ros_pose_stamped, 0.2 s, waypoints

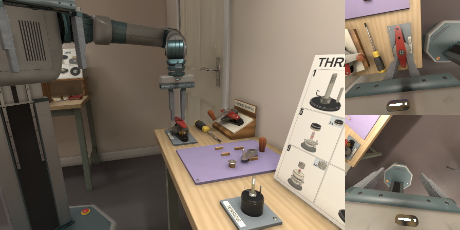R 442 -23 286, 0 0 -100, 0 -100 0, 128. L 447 408 64, 0 0 -100, -59 -80 0, 29. Base. Camera 958 -209 289, -64 73 -26, 76 65 -4
right_pose: {position: {x: 0.4415, y: -0.0234, z: 0.2862}, orientation: {x: 1.000, y: 0.000, z: -0.001, w: 0.001}}
right_gripper: {position: 0.1280}
left_pose: {position: {x: 0.4466, y: 0.4076, z: 0.0643}, orientation: {x: 0.950, y: -0.312, z: -0.002, w: 0.001}}
left_gripper: {position: 0.0291}
base: {forward: 0.0000, left: 0.0000, turn_left: 0.000}

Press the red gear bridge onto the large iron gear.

right_pose: {position: {x: 0.4416, y: -0.0233, z: 0.2861}, orientation: {x: 1.000, y: 0.000, z: -0.001, w: 0.000}}
left_pose: {position: {x: 0.4464, y: 0.4083, z: 0.0621}, orientation: {x: 0.949, y: -0.316, z: 0.004, w: -0.006}}
left_gripper: {position: 0.0000}
